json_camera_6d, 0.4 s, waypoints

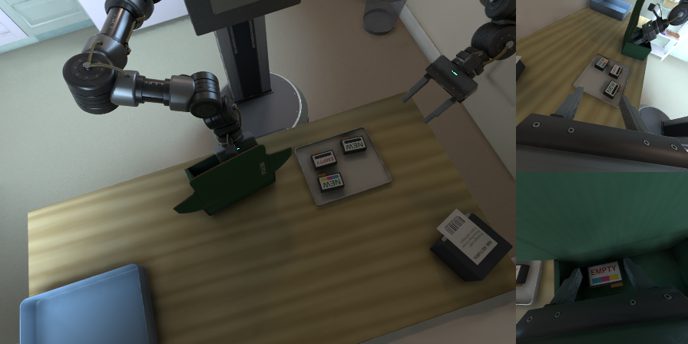R -23 16 885, 36 80 47, -88 46 -10, 76. L 402 -160 787, -64 65 42, -54 -76 36, 66. Base. Camera 872, -9 -37 -92
{"right": {"position": [-0.023, 0.016, 0.885], "rotation": [0.295, 0.382, -0.876, -0.884, 0.457, -0.099], "gripper": 0.076}, "left": {"position": [0.402, -0.160, 0.787], "rotation": [-0.554, 0.002, -0.833, -0.538, -0.764, 0.356], "gripper": 0.066}, "base": [0.000, 0.000, 0.000]}

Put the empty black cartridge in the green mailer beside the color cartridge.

{"right": {"position": [-0.003, -0.038, 0.829], "rotation": [0.273, 0.392, -0.878, -0.898, 0.431, -0.086], "gripper": 0.081}, "left": {"position": [0.402, -0.162, 0.787], "rotation": [-0.553, 0.000, -0.833, -0.538, -0.763, 0.357], "gripper": 0.066}, "base": [0.000, 0.000, 0.000]}
